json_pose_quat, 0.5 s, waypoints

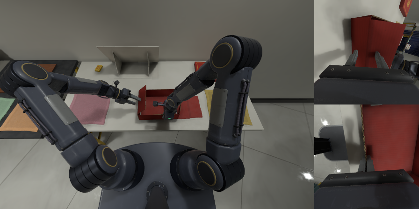R 368 -45 57, 3 21 -98, 100 3 3, 2. L 458 139 94, 3 -75 -66, 2 -66 75, 53. Base. Head 0 60. Camera 40 1 776, 50 0 -87, 0 -100 0
{"right": {"position": [0.368, -0.045, 0.057], "rotation": [0.062, -0.690, -0.716, -0.084], "gripper": 0.002}, "left": {"position": [0.458, 0.139, 0.094], "rotation": [0.410, 0.912, 0.017, 0.009], "gripper": 0.053}, "base": [0.000, 0.000, 0.000], "head": [0.000, 1.045]}

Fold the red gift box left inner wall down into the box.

{"right": {"position": [0.368, -0.045, 0.056], "rotation": [0.063, -0.690, -0.716, -0.083], "gripper": 0.003}, "left": {"position": [0.459, 0.128, 0.098], "rotation": [0.389, 0.921, 0.014, 0.005], "gripper": 0.059}, "head": [0.000, 1.044]}
